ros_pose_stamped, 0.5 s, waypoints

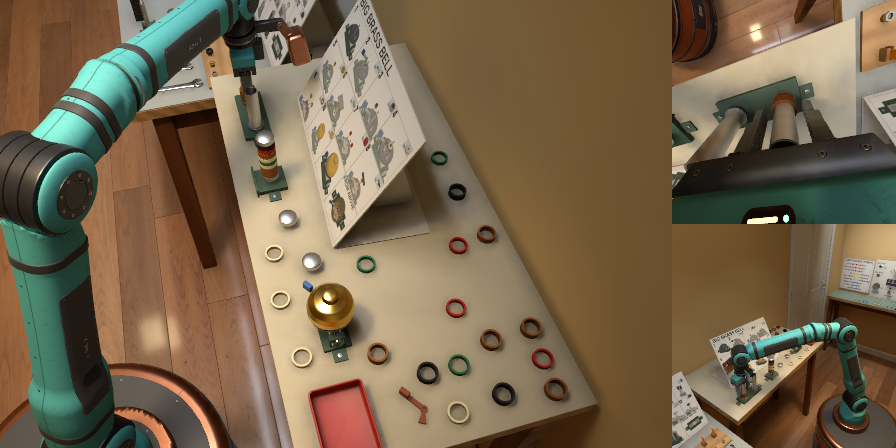R 686 419 58, 0 0 -100, 41 91 0, 50. Camera 266 -535 959, 33 48 -81, 82 -57 0
pose: {position: {x: 0.6858, y: 0.4189, z: 0.0581}, orientation: {x: 0.209, y: 0.978, z: 0.001, w: 0.001}}
gripper: {position: 0.0503}

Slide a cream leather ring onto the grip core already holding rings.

pose: {position: {x: 0.6642, y: 0.3824, z: 0.1492}, orientation: {x: 0.209, y: 0.978, z: 0.001, w: 0.002}}
